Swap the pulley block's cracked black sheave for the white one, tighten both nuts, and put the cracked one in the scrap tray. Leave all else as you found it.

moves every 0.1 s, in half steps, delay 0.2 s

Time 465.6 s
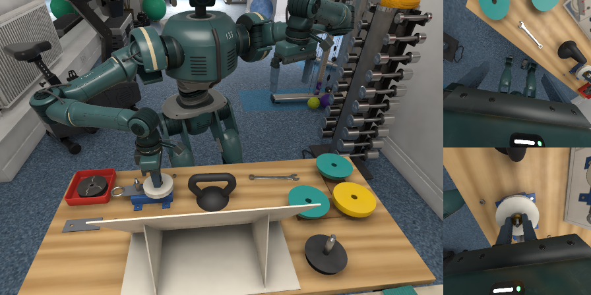C539 R451648387500600500508500400021e380595412 L550589426500600501412500452110e598555479

hold
hold
hold
R502490499
R502478499
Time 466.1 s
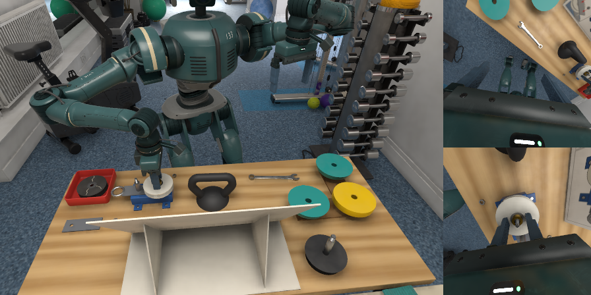C539 R451648387500600500508500400033e380595412 L550589426500600501412500452110e598555479

R500464500
R495458498500500500503
R477464488
R452476477500500500505
R432488465
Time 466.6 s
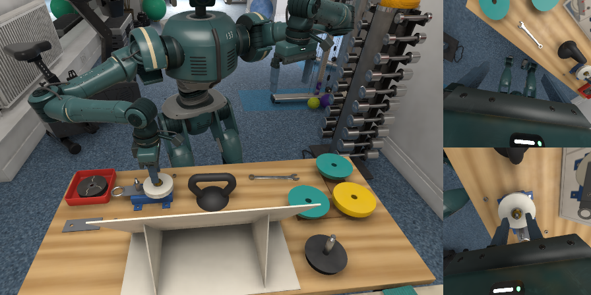C539 R448640386500600500508500400036e379592412 L550589426500600501412500452110e598555479

R416496458500500500505
R412500454
R412500454501500502505
R410500455
R410500455498500501505
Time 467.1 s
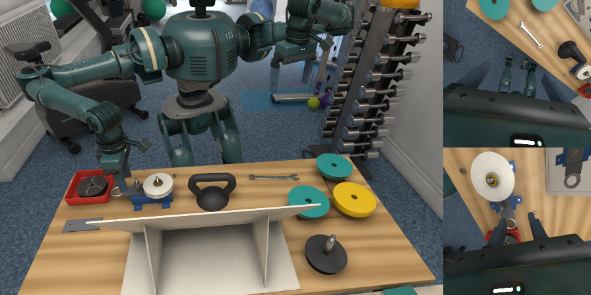C539 R427638374500600500508500400050e370581423 L550589426500600501412500452110e598555479

R411500456
R413504455498500501503
R425524462
R441546469
R468564484
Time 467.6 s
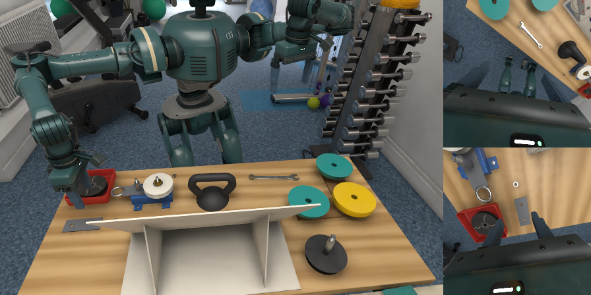C539 R403640363500600500508500400058e367575428 L550589426500600501412500452110e598555479

R490572494
R500556500
R503534501
R502514499
R500504500
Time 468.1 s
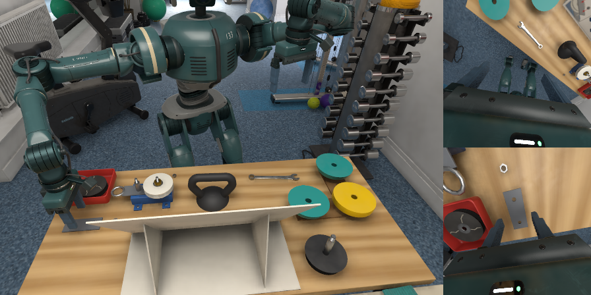C539 R399655360500600500508500400058e368579425 L550589426500600501412500452110e598555479

hold
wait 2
R500510500500500500495
R500520500500500500490
R501528502
R503530501
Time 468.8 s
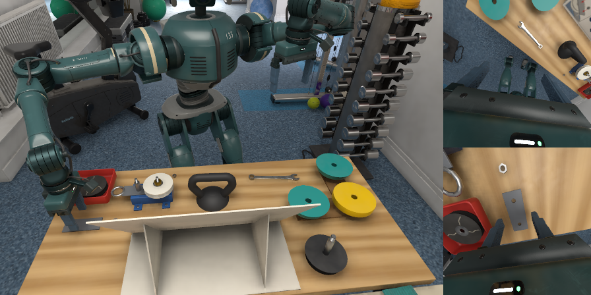C539 R399657361500600500508500400051e368580425 L550589426500600501412500452110e598555479

R502526499
R500518500
hold
R500502500
R500502500500500500460
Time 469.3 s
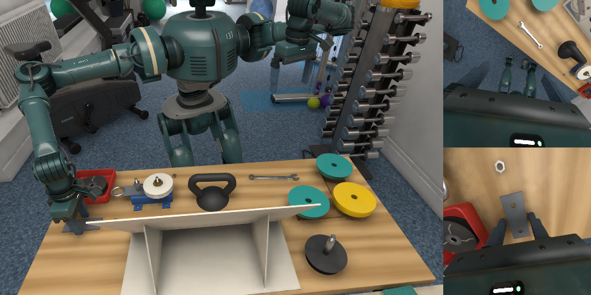C539 R399663361500600500508500400048e369582424 L550589426500600501412500452110e598555479

R500502500500500500460
R502502499500500500460
R500502500500500500490
R500502500500500500490
R500502500500498500490
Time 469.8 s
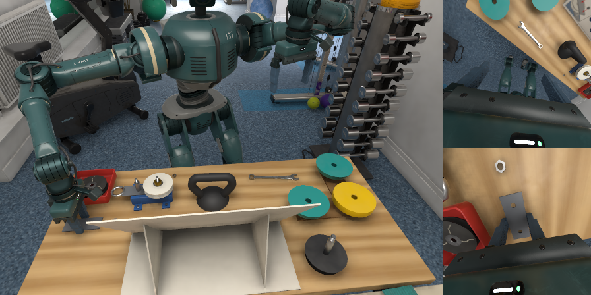C539 R400663361500600500508500400039e369582424 L550589426500600501412500452110e598555479

hold
R500502500500500500500
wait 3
R500488500
R500472500
R499446498
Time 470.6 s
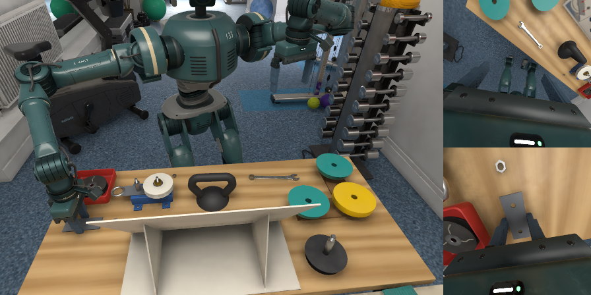C539 R400663361500600500509500400039e369581424 L550589426500600501412500452110e598555479

R503424501
R513410506
R528412516
R553438532
R576468544502500499500
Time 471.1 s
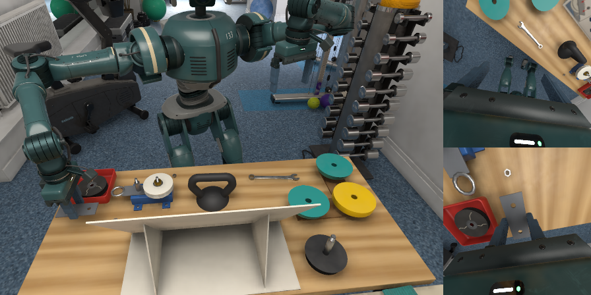C539 R403643362500600500509500400039e367575427 L550589426500600501412500452110e598555479

R588488549
R590496553
R592500553
R590500553
R584500551
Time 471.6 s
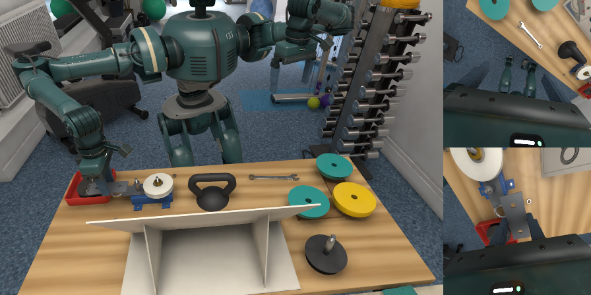C539 R425638376500600500509500400039e369579424 L550589426500600501412500452110e598555479

R576500544e526538465
R552502530e520526475
R530502517e513512483
R514504508e507504492
R504500502e502506499
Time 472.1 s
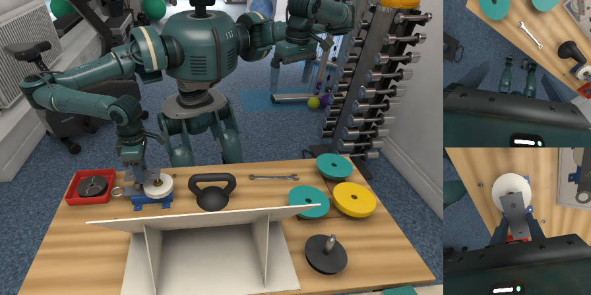C539 R442638386500600500509500400039e374587417 L550589426500600501412500452110e598555479

Re498500501
hold
hold
hold
R500508500
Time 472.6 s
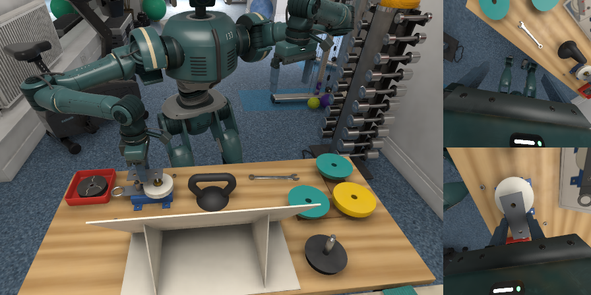C539 R443639386500600500509500400039e374587416 L550589426500600501412500452110e598555479

R500516500
R500516500
R500514500
R500514500
R500516500
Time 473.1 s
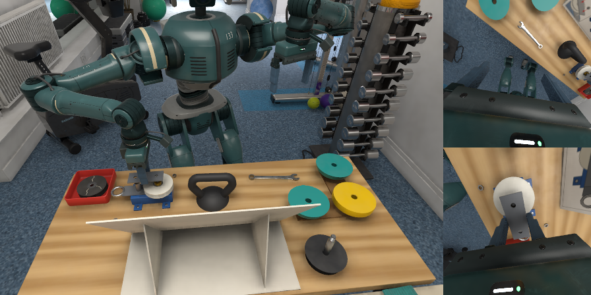C539 R443642386500600500509500400039e374588417 L550589426500600501412500452110e598555479

R500518500
R500516500
R500510500
hold
hold
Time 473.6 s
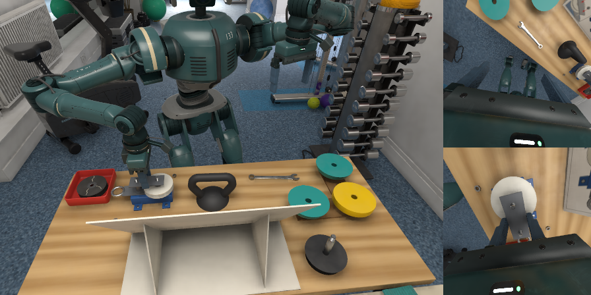C539 R443646386500600500509500400039e374589417 L550589426500600501412500452110e598555479

R500504500500500500514
R500504500500500500511
hold
hold
R500498500
R500486500
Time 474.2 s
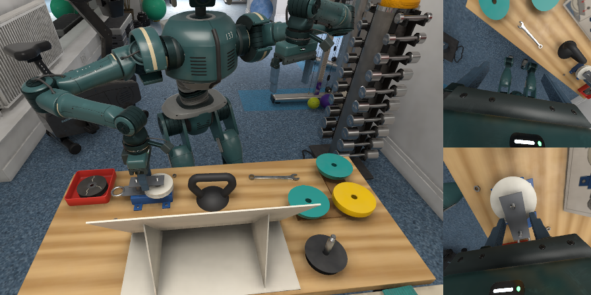C539 R443646386500600500509500400050e374589417 L550589426500600501412500452110e598555479

R500474500500498500500
R503462505500488500503
R506458510500470500495
R514474520500436500500
R521492529500406500490
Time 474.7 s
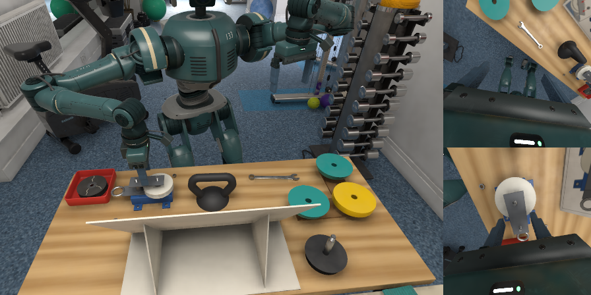C539 R443639387500600500520500402051e374588416 L550589426500600501412500452110e598555479

R526500534500394500500
R526500534498390501497
R523500533498390501500
R523500533501392502496
R524500535501392502500
